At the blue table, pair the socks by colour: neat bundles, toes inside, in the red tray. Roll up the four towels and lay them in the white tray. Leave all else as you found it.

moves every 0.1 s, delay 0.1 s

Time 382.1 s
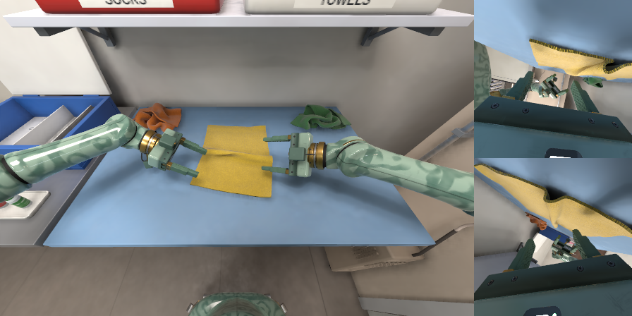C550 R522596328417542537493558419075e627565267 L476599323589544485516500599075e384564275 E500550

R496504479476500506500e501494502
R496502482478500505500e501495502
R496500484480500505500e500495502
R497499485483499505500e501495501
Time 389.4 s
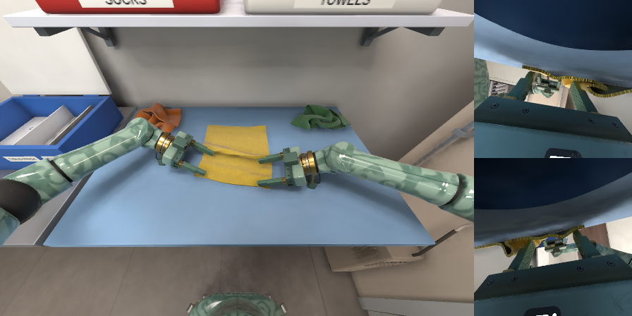C550 R520609322411544510489500401075e622569271 L479609331588544480522500598072e394574281 E500550

hold
R500500499 L500501499
R500501499 L500502499
L500502500
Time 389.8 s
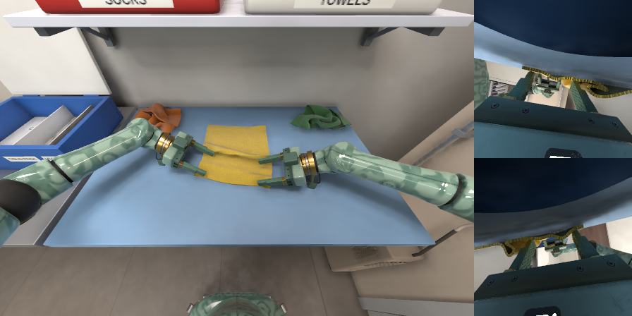C550 R520609322411544510489500401072e622569271 L479610331588544480522500598072e394574281 E500550

R500501500 L500502500
R500502499500500500503 L500502500
L500502500
hold
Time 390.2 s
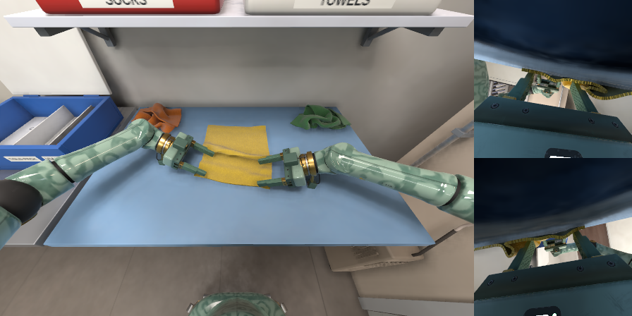C550 R520609323410543510489500401075e622570271 L479610331588543480522500598072e395574281 E500550

R500501500500500500491 L500502500501500500494
R500502501 L500502501
R500502502500500499493 L500502502500499501490
R500502503
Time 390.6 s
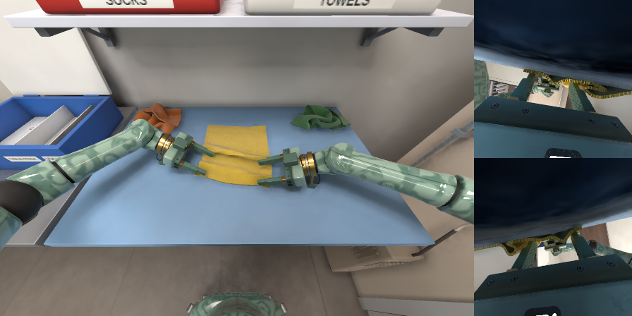C550 R520609323410543511488500401059e622570271 L479610331588543480522500598061e395574281 E500550

R501502503500500499492 L500502502500500501490
R501502503 L501502503
R500502502500500500492 L501502503501500501491
R500502503 L501502502
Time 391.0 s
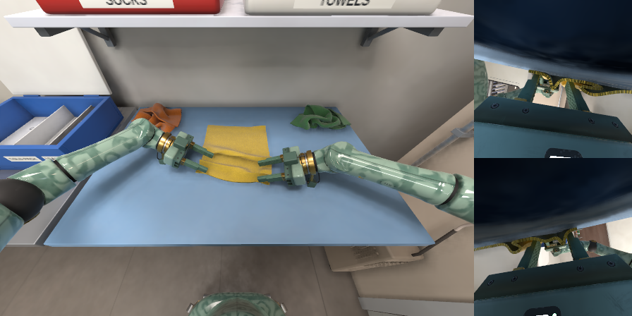C550 R520609324410543510489500401043e622570272 L479610332588543480522500598043e395574282 E500550

R500502502500500499492 L500502502500500500493
R500502503 L500502503
R501502502500500499492 L501502503500500501492
R501502503
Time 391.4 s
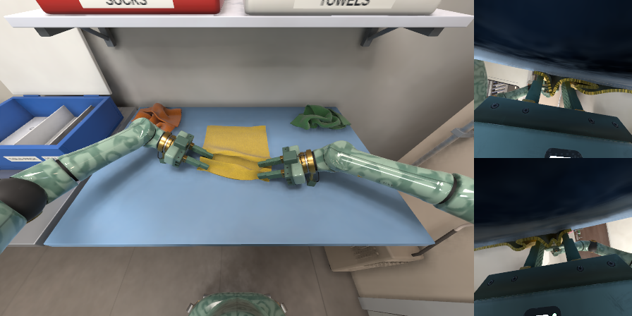C550 R520609325410543510489500401028e621570272 L480610333588543480522500598028e396574282 E500550

R501502503500500500492 L500502502500500501492
L500502503
R500502502500500499490 L500503502500500500490
R500502502500500499490 L500502501500500500490
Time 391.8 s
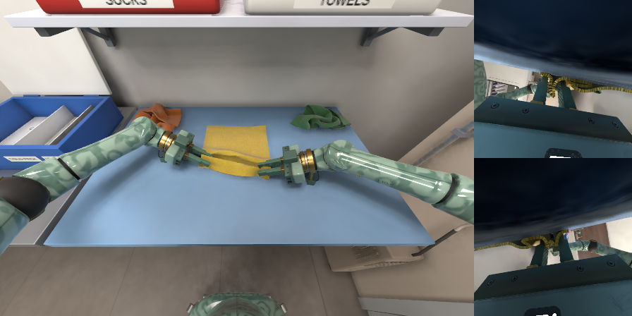C550 R520609325410543510489500401011e621571272 L480610334588543480522500598010e397574283 E500550

R501502501500500499495 L500502500500500501495
R501502501500500499495 L500502500500500501495
L500502500
R501503500
L500503500
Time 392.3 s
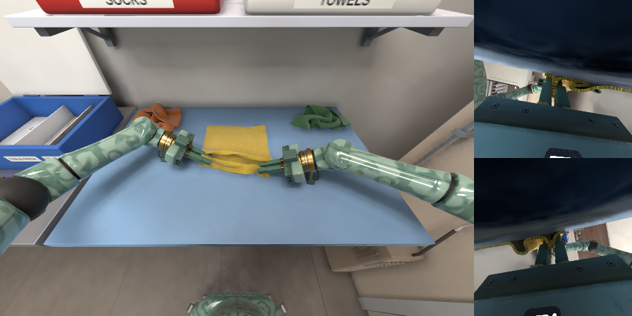C550 R520609326410543510489500401008e621570273 L480610334588543480522500598006e397574283 E500550

hold
R501502500 L500502500
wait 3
R501494500 L500493500
R501483500499501500500 L500483500500499500500e497500497
R500471500501502503500 L501471498500495497500
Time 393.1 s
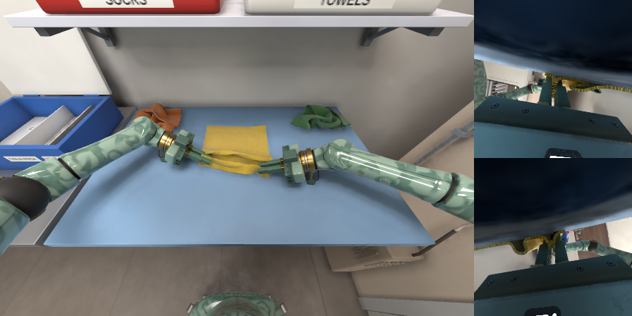C550 R520609325410543510489500401008e621570272 L480610334588543480522500598006e397574283 E500550

R500464498503504506500 L500464495501491494500
R501461497504506508500 L500459493502488491500
R501459497506506508500 L501458491503487490500
R501459497507506508500 L501458490505486490500
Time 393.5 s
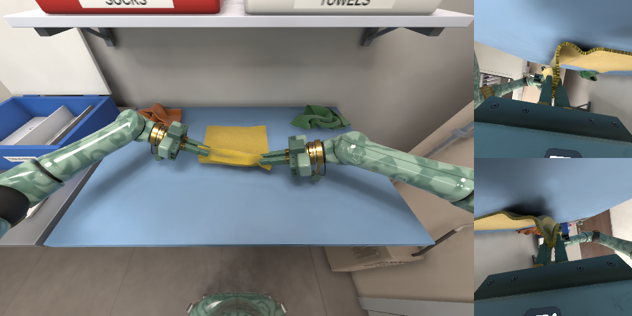C550 R520595325408536517483502401008e625566270 L480596333593537491510497599006e390573277 E500550

R502460497509506508500 L501459490507486490500
R502462496510506508500 L501461490508486491500
R501464496511506507500 L502464490510487491500
R501467497512506506500 L501466490511487492500
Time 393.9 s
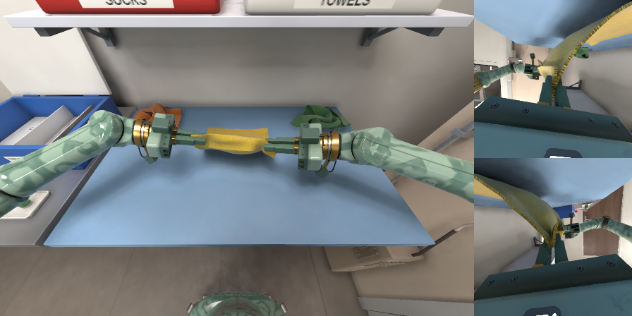C550 R521580324407525527475510404008e629562265 L481581329596525511492489599006e381570267 E500550

R501469498513506505500 L501470491511487493500
R500473497513506504500 L502473492512488494500
R500477497513505503500 L502477492513489496500
R500483497512504501500 L501483493511492498500
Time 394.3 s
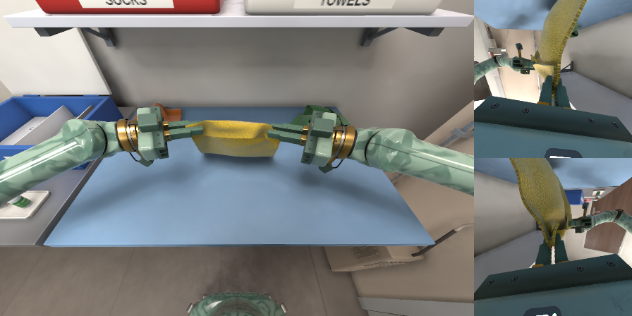C550 R521567323408512538465524409008e632557262 L482567326594512532472476593006e375566261 E500550

R501489498509503500500 L501488495509495500500e494478500
R501492499508502499500 L503492496508496501500e494468506
R500493499508502499500 L502492496508496501500e495459507
R501494498511503497500 L500493496511495502500e497460505
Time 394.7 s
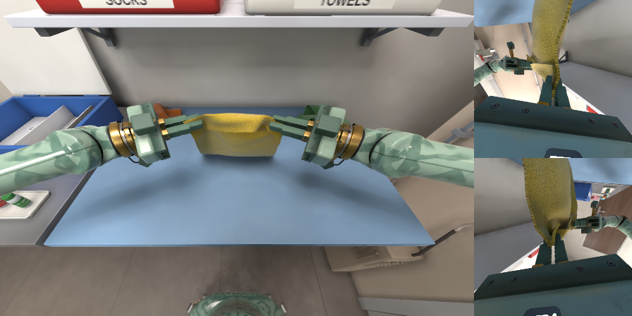C550 R522560323411504544460537416008e633549262 L482560323590505543462463584006e373556260 E500550

R501495498514503495500 L498495496514495505500e500472503
R500497499516501493500 L498498498516497508500e500484501
R500499499518500491500 L500500499518499510500
R500499500525500486500 L500500500524499514500
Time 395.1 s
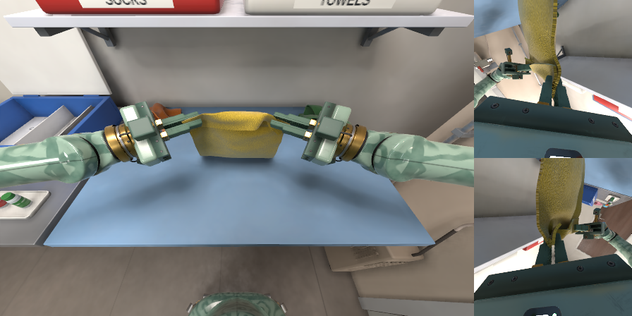C550 R522558322412501548461556427008e633545263 L482558322587500549460444572006e372544262 E500550

R500499500532500482500 L500499500531500517500
R500499499536500481500 L500499499536500520500
R500500499537500480500e499490502 L500500499537500520500
R500500499537500480500 L500500499536500520490
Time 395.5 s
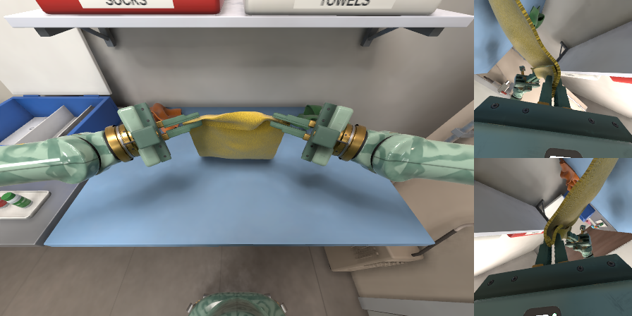C550 R522558322412500548478588459008e633542263 L482558322587500549477412541006e372541262 E500550

R500499500536500480500 L500500500536499520500
R500499500536500480500 L500499500536499520500
R500499499536500480500 L500499499536500520500
R500499499537499480500 L500499499537501521500e501494501
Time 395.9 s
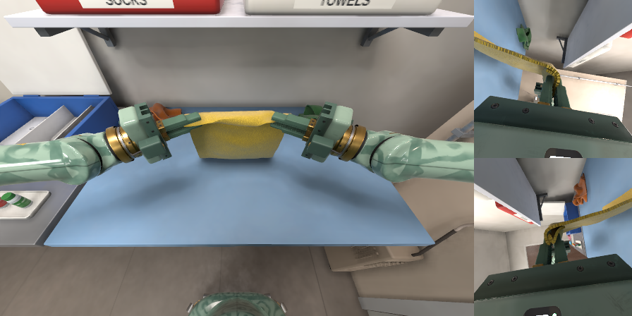C550 R522558322412500548502600504008e632539264 L482558322587499549501400496005e373539263 E500550

R500500499537498480500 L500500499537502520500
R500500500537498481500 L500499500537502519500
R500500500537498482500e500498501 L500500500537502519500
R500499500537497482500 L500499499537502519500
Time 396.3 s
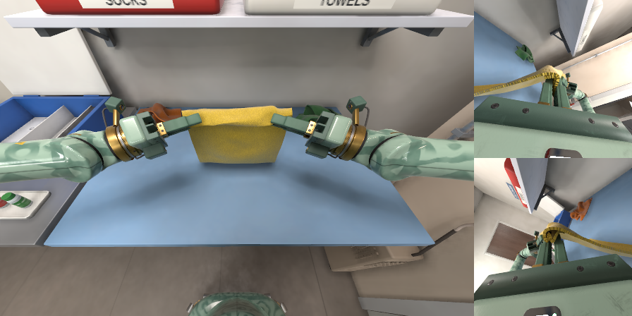C550 R522558322411500546531574560007e632538264 L482558322589499546530426440005e373539263 E500550

R500499499537497481500 L500499499537502519500e500498500
R500500499537498482500 L500499499537502518500
R501500500535498484500 L500499499535502516500
R501500500522499490500 L500500500522502510500
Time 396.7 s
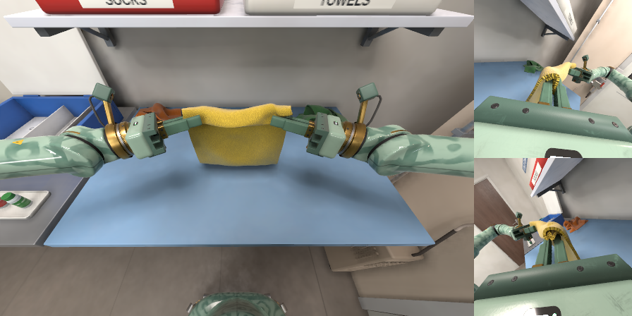C550 R522558322409499542540529587007e632538265 L482558322590499543541471414005e373538263 E500550

hold
hold
R500499499
R500499499500500500500 L500499499501500500500
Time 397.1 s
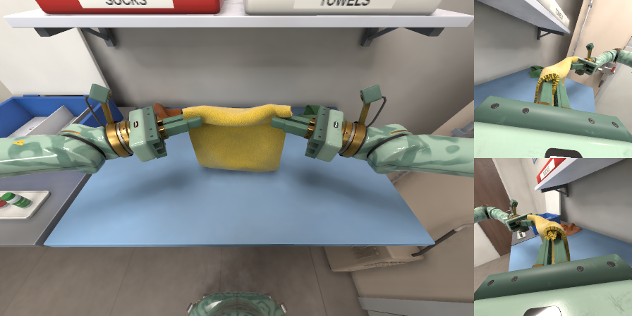C550 R522558322409499541541500591007e632539264 L482558322591499541541499409005e373538263 E500550

hold
hold
hold
hold
